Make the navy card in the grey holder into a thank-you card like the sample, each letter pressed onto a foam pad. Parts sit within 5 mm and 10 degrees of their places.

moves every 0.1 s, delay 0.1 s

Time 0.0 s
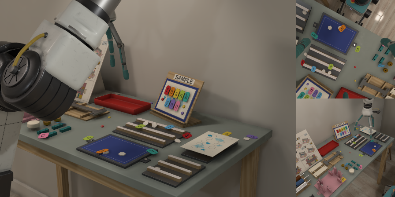C517 R464567545500600500426500567175t500404700i583548700m417548700e499474465

R498499500
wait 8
R499500499
R501506497500499500500t500506500i495497500m505497500
R504513494500498499500t500512500i490494500m510494500
R509522492500497499500t500512500i490494500m510494500
R514527491500496499500t500511500i491495500m509495500
R519531491499496499500t500511500i490495500m510495500
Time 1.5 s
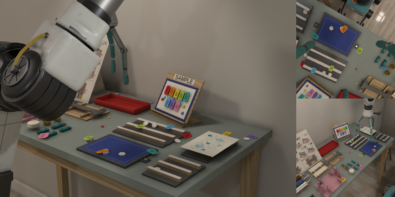C517 R466572543500600500425500566154t500417700i572542700m428542700e501475465

R522532492499495499500t500511500i491495500m509495500
R523534493499495499500t500511500i491495500m509495500
R522533493500495499500t500511500i491494500m509494500
R519535490500495499500t500511500i491494500m509494500
R516536489500495499500t500511500i490494500m510494500
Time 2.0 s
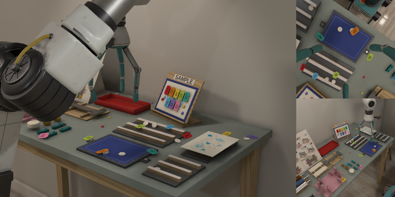C517 R476586540501600499420502560118t500435700i557533700m443533700e508481464

R511537486499495499500t500511500i490495500m510495500
R506537484499495499500t500511500i490495500m510495500
R500537482499495499500t500512500i490494500m510494500
R495536480500495499500t500512493i490494498m510494498
R492535479500495499500t500512482i490494488m510494488
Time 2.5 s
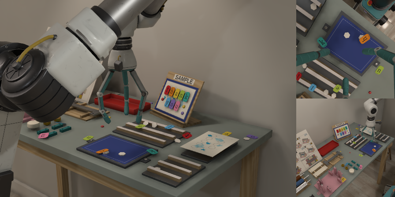C517 R480601534502600498416503554082t500454700i542524700m458524700e513486465

R491534478500495499500t500512471i490494478m510494478
R492533477499495499500t500511477i490494472m510494472
R495532476499496499500t500511487i491495480m509495480
R499526477499496499500t500510497i491495491m509495491e514516498
R502519480t500506499i492496498m508496498e515515494
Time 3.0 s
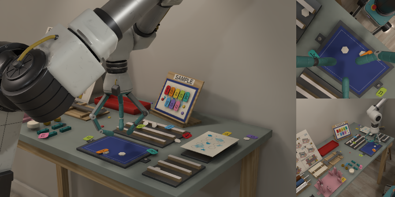C517 R478615525504600498413504549040t500475668i523514668m476514668e515489467

R503510486t500504500i495497500m505497500e513512493
Rt500503499i498499499m502499499
Rt500507497i495497497m505497497
Rt500501500i499499500m501499500
Rt500498501
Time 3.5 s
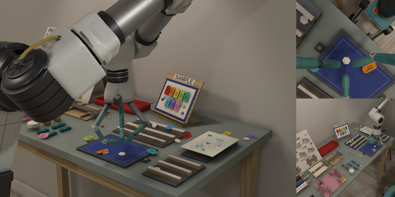C517 R479619520504600498412505547021t500484666i515509666m485509666e519493465

hold
hold
hold
R498498500
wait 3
R498501500
R498511501
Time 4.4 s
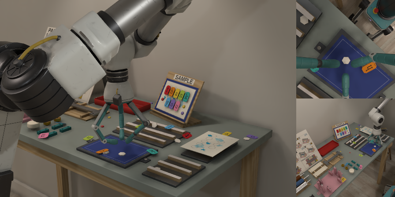C517 R479619520504600498412505547025t500481667i516509667m484509667e519493465

R498522501
R499526501
R499522500
R499513500
R498504500
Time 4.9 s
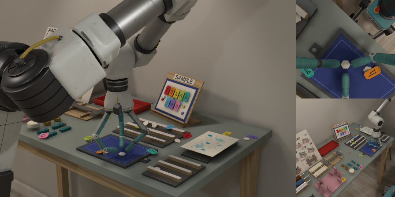C517 R479626521504600497412505547025t500481667i516509667m484509667e519496470

R499500500
R499499500
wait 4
R499500500
hold
R499501500
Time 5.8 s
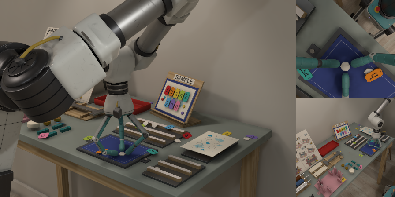C517 R479628521504600498412505547025t500481667i516509667m484509667e519497471

hold
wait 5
R498500500
hold
hold
R499500500
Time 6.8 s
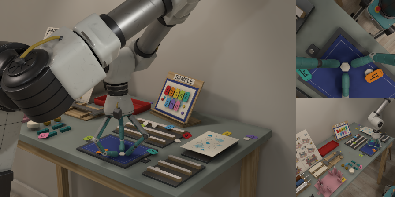C517 R478629521504600498412505547025t500481667i516509667m484509667e519498471

hold
hold
hold
Ri501501500m499501500
R499500500
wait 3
Re505504497
R499500500t500503500i498499500m502499500e507508497
Rt500505500i496498500m504498500e507508497
hold
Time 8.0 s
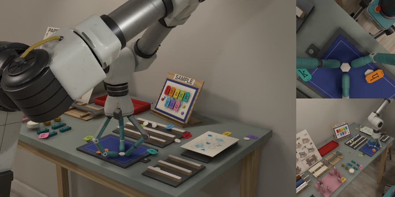C517 R479629521504600498412505547023t500483667i516509667m484509667e520498471

Rt500504501i496498501m504498501
Rt500504501i496498501m504498501
R498500500500499500500t500505500i496498500m504497500
Rt500501499i499499499m501499499
Rt500503497i495497496m505497496
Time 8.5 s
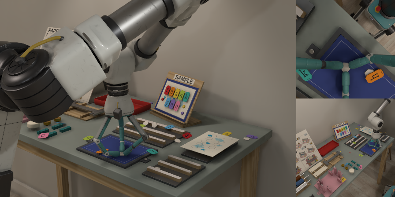C517 R479629521504600498412505547013t500488668i511507668m489507668e520499470

Ri495497497m505497497
hold
Ri496498498
hold
hold
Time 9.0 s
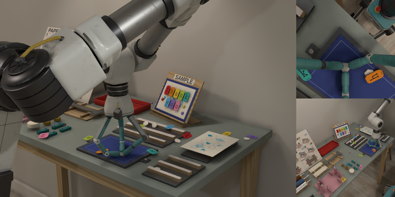C517 R479629521504600498412505546012t500489666i511506667m489506667e520499471

hold
R499497500
R497493501
R485489509
R469487519t500503498i495497497
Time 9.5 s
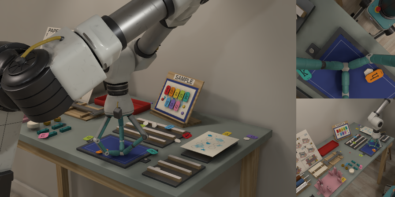C517 R478628521504600498412505546011t500489666i511506667m489506667e520499470

R452490530t500504498i494497497m505497497
R439494538t500505498i493496497m506497497
R432498542500499500500t500505497i493496496m507496496
R432500542t500506497i492496496m508496496
R440504537i492495495m508495495
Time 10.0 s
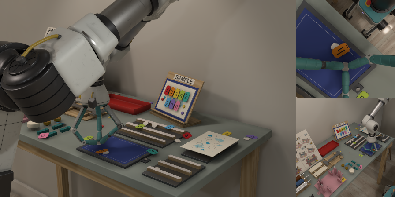C517 R458625534505600497411505546011t500489666i511506667m489506667e509498486

R452508529
R470507518
hold
hold
hold
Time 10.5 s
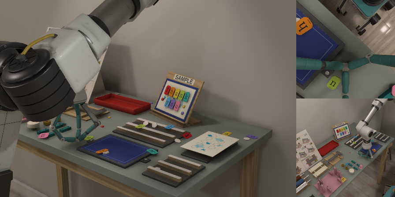C517 R443627543504600497411505546011t500489666i510506666m489506667e496502500

hold
R498496500
R498492500500497500500
R499491500500486500500
R499493500500472500500
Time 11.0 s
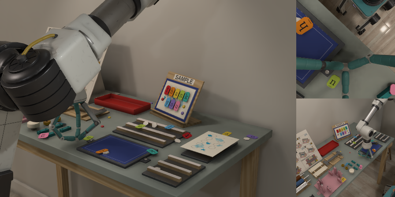C517 R443626543504600498410505544011t500489666i510506666m490506667e496502499

R499496500500456500500
R499498500500445500500
R499499500500439499500e513513498
R499499500500436499500
R499499500500435499500t500507496
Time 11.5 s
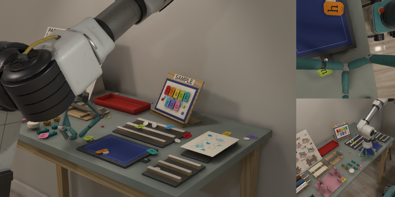C517 R443625544505600501402505479011t500489666i510506666m490506667e500505498

R499499500500434500500
R499499499500434500500
R499499499500435500500e518518494
R499499500500435500500
R499500500500435500500e514517495
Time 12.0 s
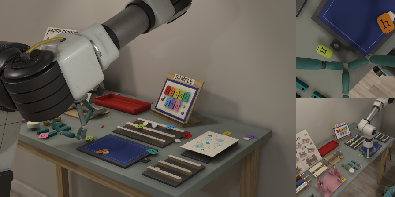C517 R443625544502600504458505409010t500489666i510506666m490506667e507512496

R499500500500434500500
R499500500501434500500
R499499501501434500500
R498499500500434500500e510517497
R499499500500434499500
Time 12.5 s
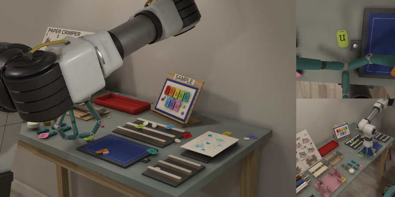C517 R442625544498600504547505412010t500489666i510506666m490506666e512519495

R499499500500434499500
R499499500500435500500
R499499500500435500500e506516499
R499499500500435500500
R499499501500434500500
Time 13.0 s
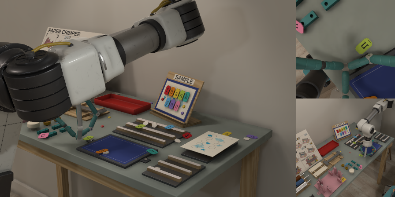C517 R442625544495600501599505485010t500489666i510506666m490506666e515526494

R499500501500434500500e500511503
R499500500500434500500
R498500500500434500500i493494496m507494496
R498499500500434500500
R498500500500434500500
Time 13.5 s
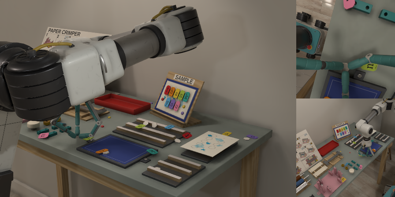C517 R443625544496600497571505570010t500489666i510506666m490505667e515530495

R499501500500435499500
R499502500501435499500e497506504
R498503500500437499500
R498505500500445500500
R499505500500456500500
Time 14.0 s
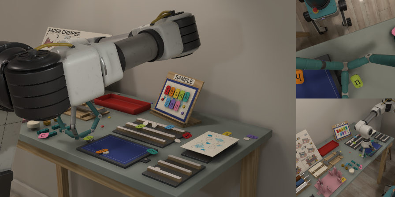C517 R443626544501600496489504599010t500489666i510505666m490505666e514533497

R499504500500472500500
hold
hold
hold
hold
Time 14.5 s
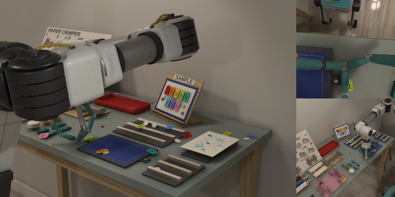C517 R443627544502600496458504591010t500489666i511505667m489505667e513535498

R499503500500499500500
R499506500
R499507500
R499506500
R499505500
Rt500506496i494497497m506497497
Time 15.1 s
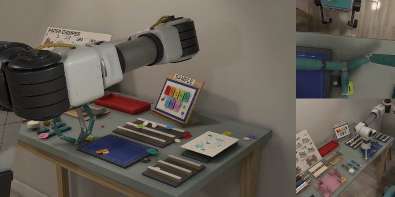C517 R443629544502600496457504590010t500489666i511505667m489505667e513537498

Rt500502499i498499499m502499499
Rt500499500i501500500m499500500
Rt500498500i501500500m499501500
Rt500497500i502501500m498501500
Rt500496500i503502500m497502500
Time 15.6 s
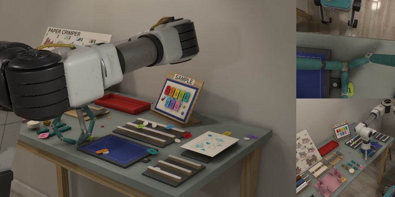C517 R443630544502600496457504590012t500488666i511505667m489505667e513537498

Rt500497501i503503500m497502500
Rt500498501m498502500
Rt500499501
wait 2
R499496500
R501490499500501499500t500497500i502502500m498502500
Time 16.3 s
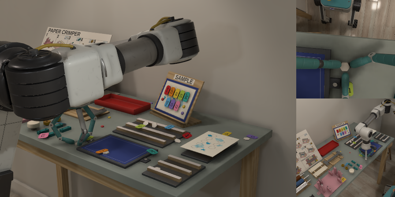C517 R443630544502600496457504590020t500484667i515508667m485508667e513537498

R511479496500505499500t500494500i505503500m495503500
R525470491500510500500e519482477
R547472485500520500500e533481459
R566481480500530500500
R579490476500537500500
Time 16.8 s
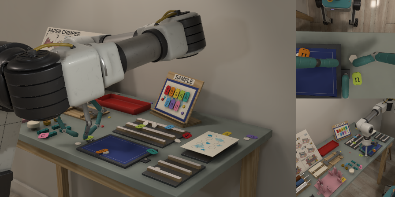C517 R450623542502600496466504594032t500478667i519511667m481511667e518532492

R584496475500540500500
R584499475499540500500e538502429
R582500476499538500500e530502433
R571502479499533500500
R558504482500526499500
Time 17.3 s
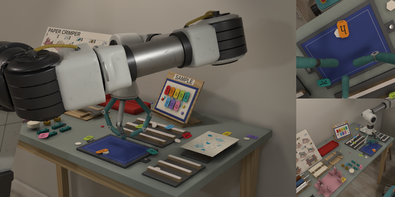C517 R484621532499600496519504598032t500478667i520511667m480511667e536531464

R535504489500516499500
R517502494
hold
R500499500
hold
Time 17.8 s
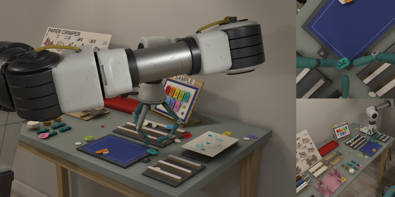C517 R499622527498600496542504591032t500478667i520511667m480511667e540532452

hold
R499499500500512500500
R499498500500525500500
R499498500500541500500e501498495
R499499500500553500500
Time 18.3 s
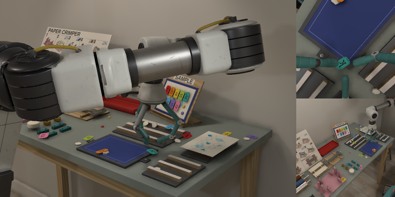C517 R499622528497600497556504583032t500478667i520511667m480511667e540532452

R499499500500561500500
R498499499500565500500e501497493
R498499499500566500500
R498499499500567500500e501495492
R499499500500567500500
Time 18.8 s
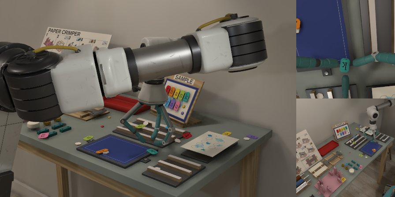C517 R499622528496600499599504512032t500478667i520511667m480511667e540531450

R499498500500567500500e500493494
R499499500500567500500
R499499500500567500500
R498499500500568500500e499491497
R498499499500568500500
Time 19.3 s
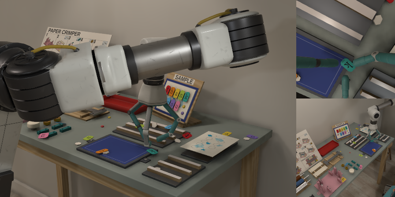C517 R499622528497600503567505426032t500478667i520511667m480511667e540528449

R498499499500567500500
R498499499500567500500
R499499500500567500500e497489504
R499499500500567499500
R498498500500567499500
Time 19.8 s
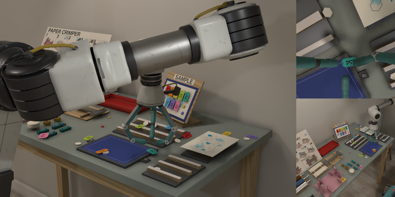C517 R499622528501600505479505402032t500478667i520511667m480511667e539524449

R498499500500567499500
R499499500500567500500e496493507
R499499500500565500500
R499499500500557500500
R498498500500546500500
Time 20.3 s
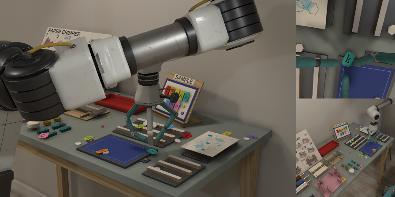C517 R500622528504600502409505459032t500478667i520511667m480511667e537520453

R499499500500530500500
Re499496500
R499499500
hold
hold
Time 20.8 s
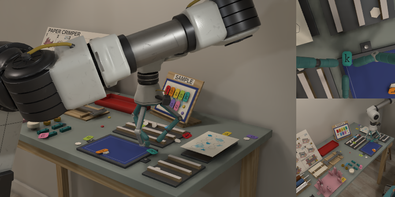C517 R500622527505600500400505491032t500478667i520511667m480511667e536518454

hold
R498506500
R497513500
R497517499
R497516500
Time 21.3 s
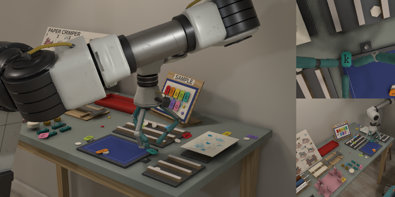C517 R499625527505600500400505491032t500478667i520511667m480511667e536518455

R498512499
R498508500
R499504500
hold
hold
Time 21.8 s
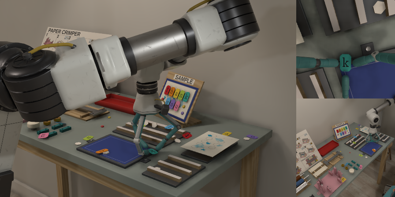C517 R499629527505600500401505491032t500478667i520511667m480511667e536521456

Rt500505500i496498501m504498501
hold
Ri496498501m504498501
Rt500504500i496498500m504498500
Rt500502499i498499499m502499499
Rt500503499i497498499m502499499
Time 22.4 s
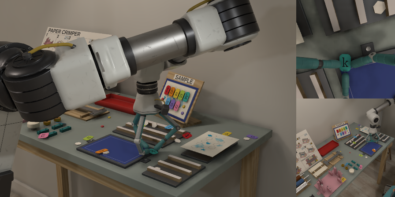C517 R499629527505600500401505491021t500483667i515509667m485508667e536521456

Rm502499499
Rt500503499i497497499
hold
hold
R498496500
R497491501
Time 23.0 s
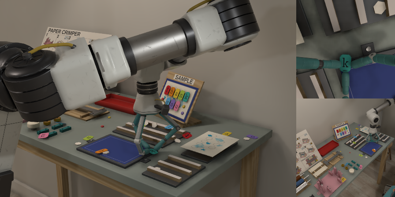C517 R499629527505600500401505491019t500484667i515510667m488507666e536521456

R489484509
R480479519500501500500
R466482534
R455488545
R448494552500501500500e470499561
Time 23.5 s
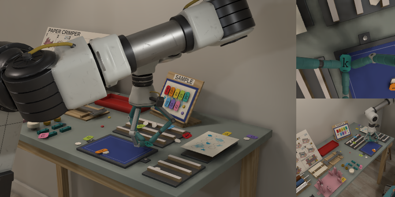C517 R494624532505600500400505492019t500484667i514510667m488507666e534519462

R445497554500502499500e466501564
R444499555e460503562
R444500554501502500500
R446502554
R449505551
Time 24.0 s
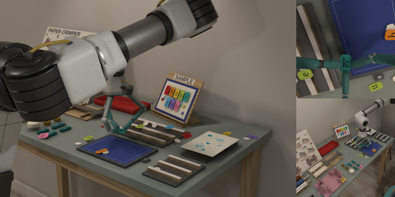C517 R473622554505600499400505494019t500484667i514510667m488507666e519519488

R457511542501501500500
R466515532
R479513519i498496499
hold
hold
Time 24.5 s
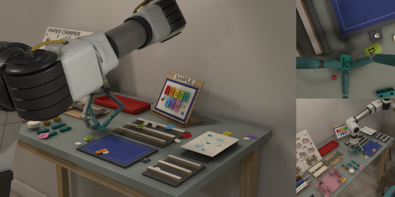C517 R456627570505600499400505495019t500484667i515510667m488507666e504525504

hold
hold
R499496500
R499492500500498500500
R499487500500486500500
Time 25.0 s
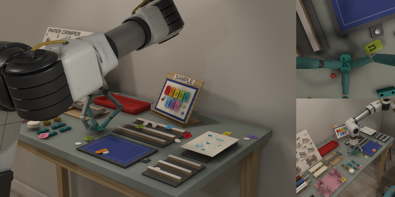C517 R456627571505600500400505495019t500484667i515510668m488507666e503525504

R500486499500471500500
R500488499500455500500
R500492499500444500500i497495498
R500495499500438500500
R500497500500435500500
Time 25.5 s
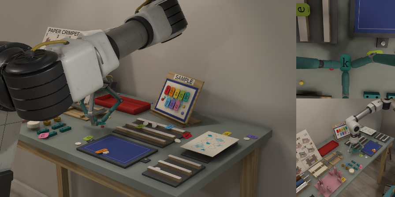C517 R456623571504600502411505455019t500484667i515509668m488507666e506525502

R501498499500434500500e509509495
R500499500500434500500
R500499499500434500500
R500500499500434500500
R501499499500433500500
